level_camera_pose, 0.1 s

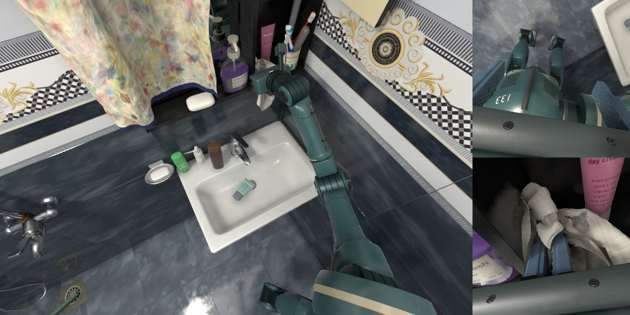R 44 488 578, -43 38 82, 88 0 47, 5. L -66 263 -156, 0 100 0, 30 0 95, 110. Camera 1672, -3 88 47, 100 3 0
R511622395457538582588500547005 L483566211500600500530500595110

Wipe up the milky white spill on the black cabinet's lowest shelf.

R512622393457538582588500547000
